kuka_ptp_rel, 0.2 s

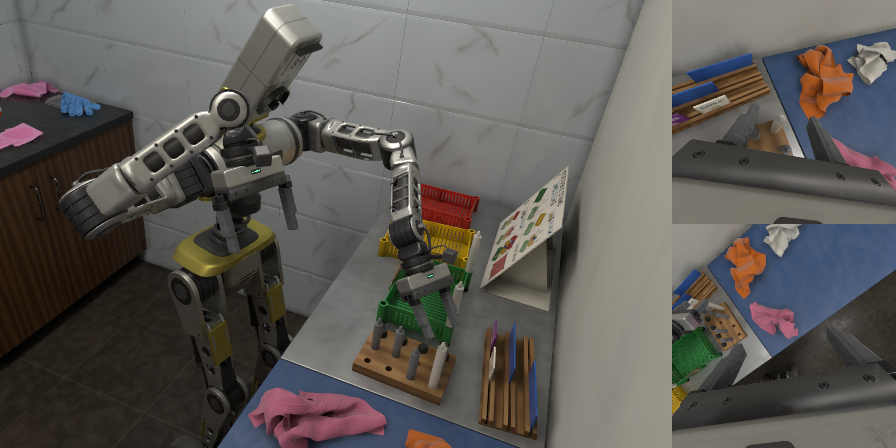R joints 127 64 -81 104 -83 111 50, 408 -331 442, 42 -7 -91, -17 -98 0, 110. L joints 99 4 -111 66 68 -45 -120, 650 -49 189, 67 -23 -71, -32 -95 0, 66. Torso joints 469. Base. Camera 920 -899 936, -47 71 -52, 80 59 9

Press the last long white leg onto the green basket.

; hold
